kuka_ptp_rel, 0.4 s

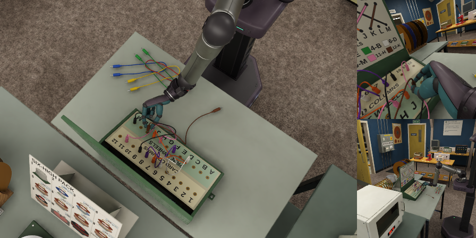R joints -18 70 -14 103 26 -61 73, 662 10 916, 81 33 -48, 46 -87 17, 2, tips 15 34 124, 16 58 125, 7 45 64, -10 42 57, -22 42 52. Torso joints 788. Base. Camera 912 356 2192, -25 -20 -95, -60 80 -1

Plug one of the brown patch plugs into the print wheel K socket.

PTP_REL {A1 0.27, A2 1.18, A3 0.16, A4 -1.18, A5 0.07, A6 -0.05, A7 -0.05}
GRIP(0.2)
SET_index({index_x 0.1, index_y 1.1, index_z 1.0})
SET_middle({middle_x 0.0, middle_y -1.0, middle_z 0.8})
SET_ring({ring_x 0.1, ring_y 0.1, ring_z 1.0})
